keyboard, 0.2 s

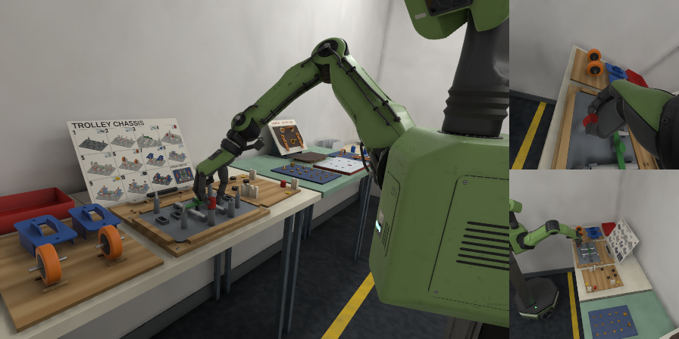R -102 283 717, 1 100 0, -88 0 -48, 16, tips 15 30 125, 24 62 125, 6 61 125, -10 43 56. Base. Camera 383, 2 26 97, 100 -6 0

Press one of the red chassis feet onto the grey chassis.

> f5 s1 e1 x15 thumb -1 6 -3 index -1 -3 -1 middle 1 -3 -2
